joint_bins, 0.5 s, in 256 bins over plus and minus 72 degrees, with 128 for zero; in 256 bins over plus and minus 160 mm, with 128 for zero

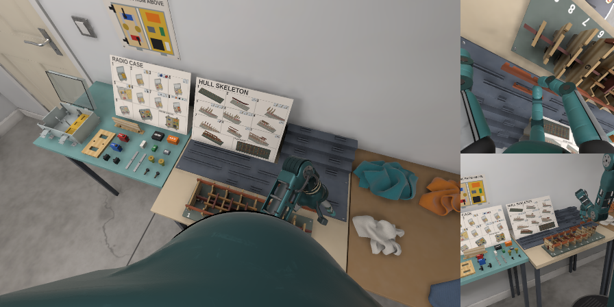R joints 22 8 103 -39 -99 -113, 387 -196 919, 1 0 -100, 16 99 0, 70, tips 0 -110 138, 9 5 154, -9 5 154. Torso joints 785. Base. Camera 98 11 1665, 52 9 -85, 16 -99 0

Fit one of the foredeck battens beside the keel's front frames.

115 115 143 125 119 137 96 128 128 128 128 128 128 128 128 128 128 128 128 128
